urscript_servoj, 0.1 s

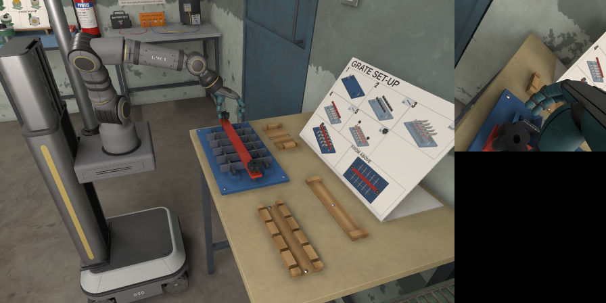R joints -65 -27 -79 112 -33 39 9, 455 -163 931, 0 0 -100, 98 -17 0, 57, tips 2 5 103, 20 74 105, 6 75 105. Torso joints 411. Base. Camera 186 -1049 1408, 23 79 -57, 96 -28 -1
servoj([-1.1431, -0.4766, -1.3736, 1.9554, -0.5803, 0.6786, 0.1519])
rq_move(74)
set_thumb([0.002, 0.005, 0.103])
set_index([0.020, 0.074, 0.105])
set_middle([0.006, 0.075, 0.105])
set_torso([0.411])
set_base([0.000, 0.000, 0.0000])

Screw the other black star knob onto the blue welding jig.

servoj([-1.2310, -0.4290, -1.4233, 1.9346, -0.5604, 0.6654, 0.1909])
rq_move(57)
set_thumb([0.008, -0.001, 0.103])
